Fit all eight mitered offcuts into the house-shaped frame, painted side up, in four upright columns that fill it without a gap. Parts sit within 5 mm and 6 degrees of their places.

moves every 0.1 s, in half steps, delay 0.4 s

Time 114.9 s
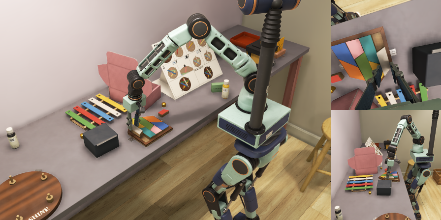C536 R457764589489598514427502431028e533640590

R499500501500500500507
hold
hold
hold
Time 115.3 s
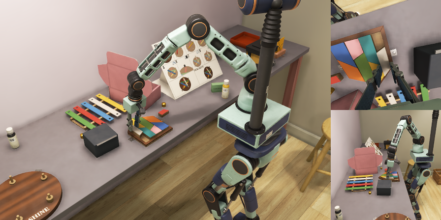C536 R457766589489598514427502431029e532641590

hold
R500486500
R501470501500502500500
R511452503499504499500e524476510
R527442504497508497500e534468514
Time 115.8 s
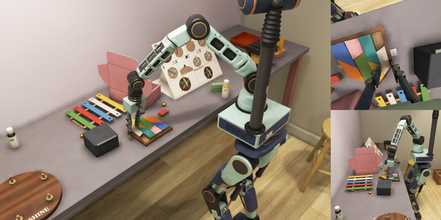C536 R457766589489598514427502431036e532641590

R558448509493518493500
R585460513490526490500
R596474516487530490500
R599484519484532490500
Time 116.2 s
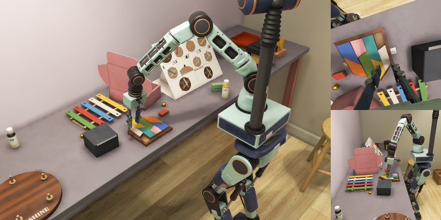C536 R459758589490599514426502433036e535638591

R595492520484532490500
R589494520484532490500
R582496522483534492500
R575498523482532493510
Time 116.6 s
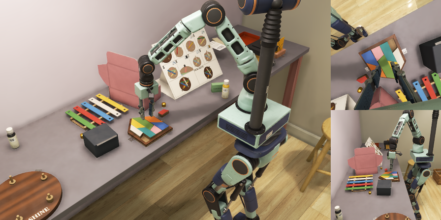C536 R480750592498600505413501452036e551626596

R567500526482532493500
R557500528483532495500
R547502529484532496500
R538502529483532497500
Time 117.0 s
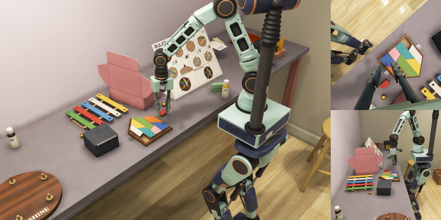C536 R499749597502600492403500475037e562620599

R529504531482532499500
R519506532483532500500
R509506534484532502500
R500508534483532503500
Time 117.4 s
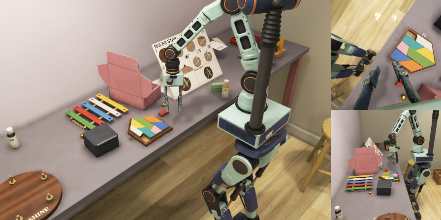C536 R509749602501598478400500499046e569618603

R490510535483532503500
R483510537484532504500
R476510538485532507500
R471512538485532507500
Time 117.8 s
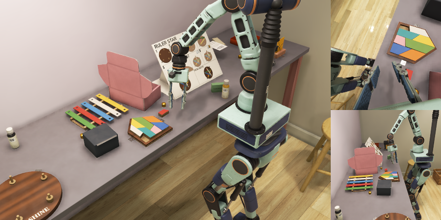C536 R512750609492594466403500524046e571619609

R464516537485532507500
R459518539486532509500
R461520534489528509500
R468520527492524509500
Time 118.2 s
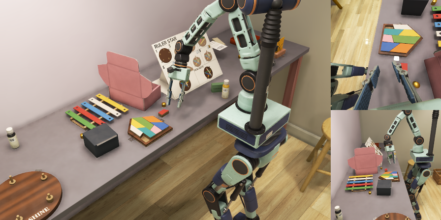C536 R507752618479588458411501546046e569622618

R476518519493518507500
R483516514497512506500
R490514507499506504500
R497510503
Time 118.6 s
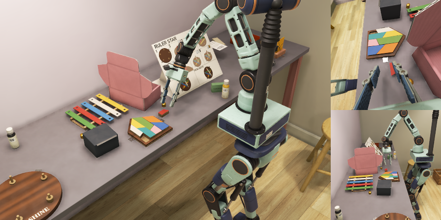C536 R500756624466583456422501562046e567626625

R499504501500502500500
hold
hold
hold
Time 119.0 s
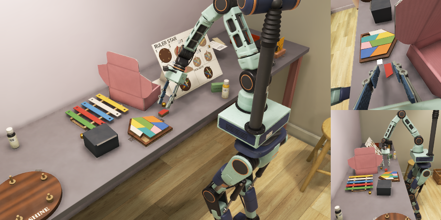C536 R496760627460581457427500568046e566630631

hold
R499508499
R496516499
R493524499
R493528499
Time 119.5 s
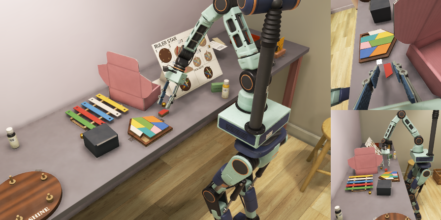C536 R496760627460581457427500569046e566630631

R496528499500502500500
R499522499
R500514500500500500500
hold
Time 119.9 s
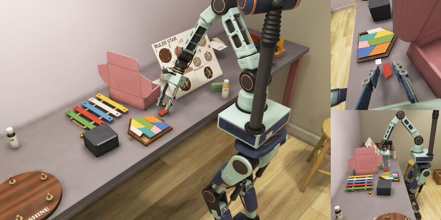C536 R495765627460581457427500568046e564633634

R501502501
R501500501500500500460
R500500500500500500460
R500500500500500500460
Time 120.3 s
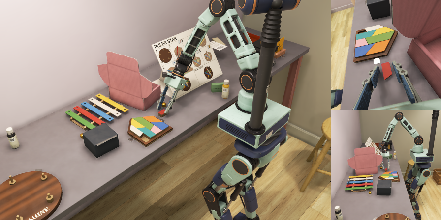C536 R495768626460581457427500569046e563636637

R500500500500500500461
hold
hold
hold
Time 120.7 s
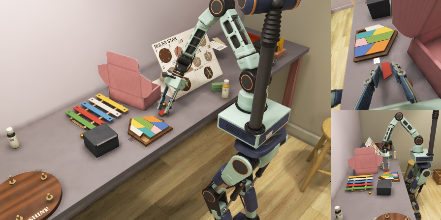C536 R495768627460581457427500569033e563636637

hold
hold
hold
hold
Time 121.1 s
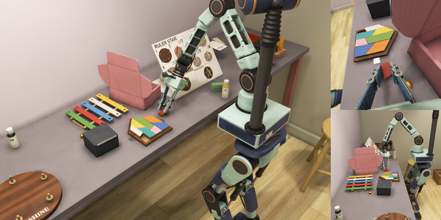C536 R495768627459581457428500569000e563635637

hold
R500490500
R499478501
R493472507497492503500
R486474517494484506500
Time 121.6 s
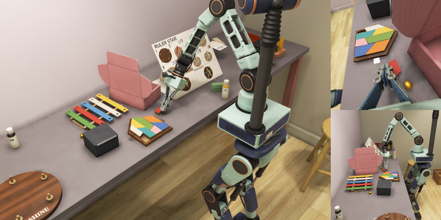C536 R495768627460581457427500569000e563636637

R482484521493482507500
R485492519493482504540
R489498514494486503540
R492502511496492504540
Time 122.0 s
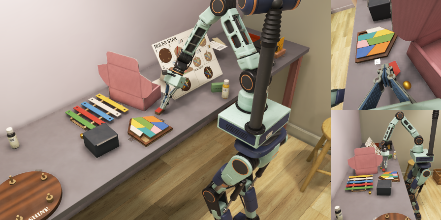C536 R494764628460580455425500566000e563635636

R494504506497496503535
R497504503
hold
hold
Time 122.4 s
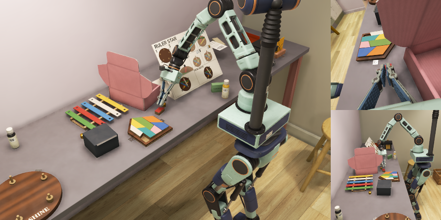C536 R491762632464576446418500557017e561639640

hold
hold
hold
R500506500500498500500
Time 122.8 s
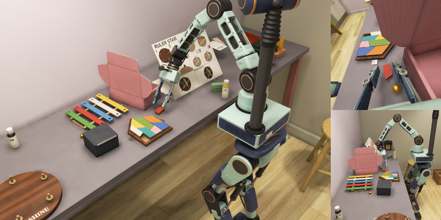C536 R491763632464575445417500556045e560640641

R497512500
R497518500
R497522500
R499520501
R500516500
R500510500
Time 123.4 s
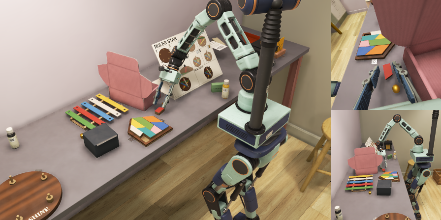C536 R490764632464575445416500555045e559642642

R500506500
hold
hold
R500500500500500500460
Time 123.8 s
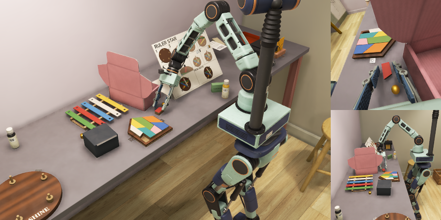C536 R490769632464575445416500555045e558644643

R500500500500500500460
R500500500500500500460
R500500500500500500466
hold
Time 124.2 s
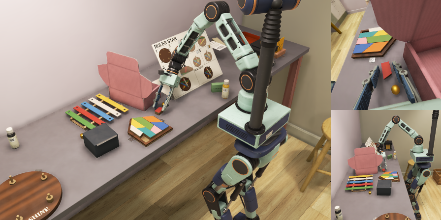C536 R490769632464575445416500555045e558644644

hold
hold
hold
R500486500
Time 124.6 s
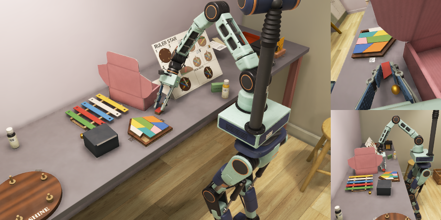C536 R490769632464575445416500555029e558644644

R500470500
R500450500
R501432499
R501412499
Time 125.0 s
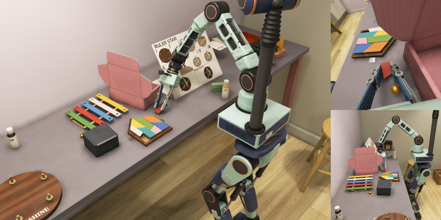C536 R490769632464575445416500555028e559644643

R500402497
R499398499
R500396500
R500398500
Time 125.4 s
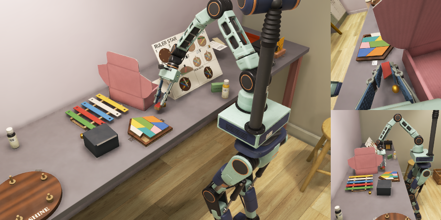C536 R490756632464576445417500555028e563635636

R499396501
R500396500
R500396500
R496396496499496501500
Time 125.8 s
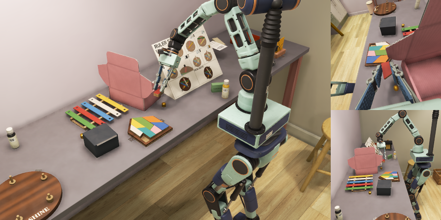C536 R490736632464576446417500555028e568627628

R490400490499492501500
R477404480497486500500
R466412469497478500500
R454432458500470500500
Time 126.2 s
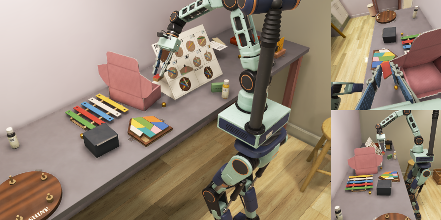C536 R490713632464576446417500555028e574621618

R449452452499464501500
R449472450499464501500
R453488451499464501500
R458502448499464501500
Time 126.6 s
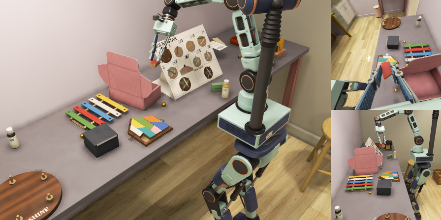C536 R486692628470576442411500546028e574620615

R463514447499464501500
R468526447499464501500
R474534447499464501500
R480544446499466501500
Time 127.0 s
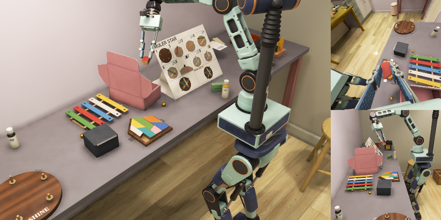C536 R476684618487576436402501521028e562626620

R487552445500466500500
R492560442501466501500
R497570443501466501500
R502578446500466500500
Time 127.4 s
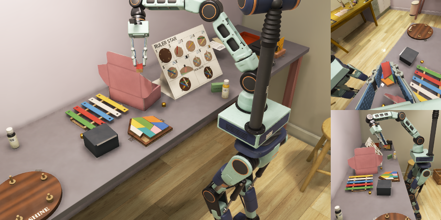C536 R468691605507575435401500490028e545638621

R505586446500466500500
R507590450500470500500
R509592453501472501500
R510596459501476501500
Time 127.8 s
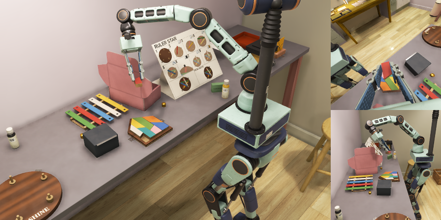C536 R466703594521576438405500467028e537644618

R511596463500478500500
R510598467499482501500
R507598473500486503500e476540496
R504584482501490501500
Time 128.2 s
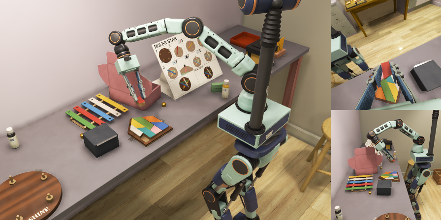C536 R468725582537575446417500444028e527654613

R504572487501492501500
R501552493
R501536499
R500522500500500500500
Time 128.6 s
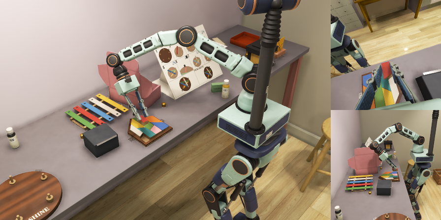C536 R470746576544575451426500433028e521663611

R500512500
R500504500
hold
hold
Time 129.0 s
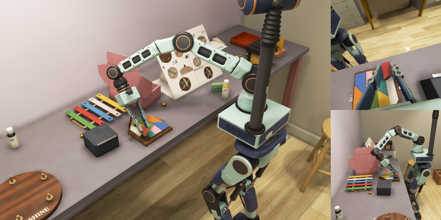C536 R470757574545576453427500431028e518668611

R500500500
hold
hold
R501506499
R501514499501498499500
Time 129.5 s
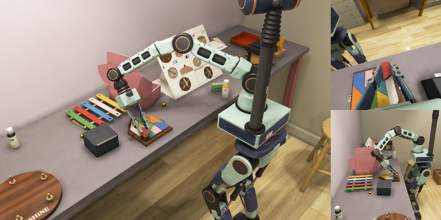C536 R470758574545576453428500431028e518668611

R501516499
R500516497501498499500
R501516499
R500516500501500499500
R500510503
R499508504
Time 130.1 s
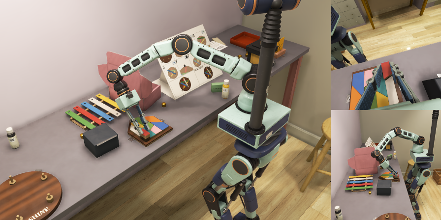C536 R471760574546575454428501430028e517670610

R500508506
R499508504
R500508503
R500508500
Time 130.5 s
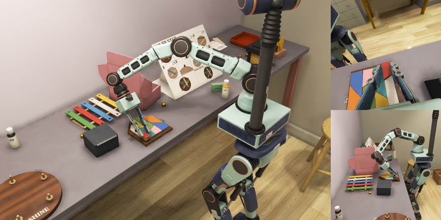C536 R471763574547575454429503430028e517672610

hold
R500502500500500500510
R500500500500500500507
hold
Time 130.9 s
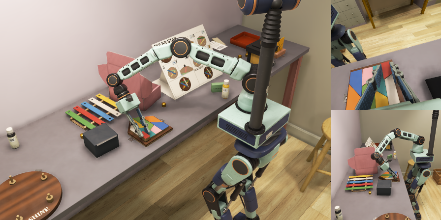C536 R471765575547575454428502430028e516673610

hold
hold
hold
R500488500
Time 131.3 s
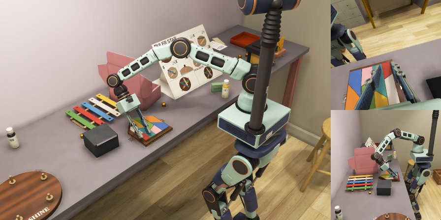C536 R471766575547575454428502430035e516673610

R503474500
R513458498
R524446501
R534432503
R540426502500500500525
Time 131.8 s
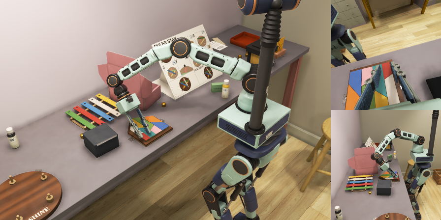C536 R471764575547575454428502430035e517671610

R537430502
R530442501
R521458501
R516472501
